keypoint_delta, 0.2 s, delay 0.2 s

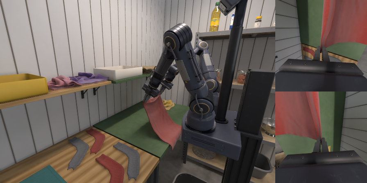R 202 313 1102, -38 89 26, -73 -46 51, 4. L 56 314 895, -37 89 27, 73 46 -51, 6. Base. Camera 585, 0 27 96, 100 -1 0

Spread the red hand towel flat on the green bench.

R462559526483490514491491509 L462559526488495508484486511 B500500500
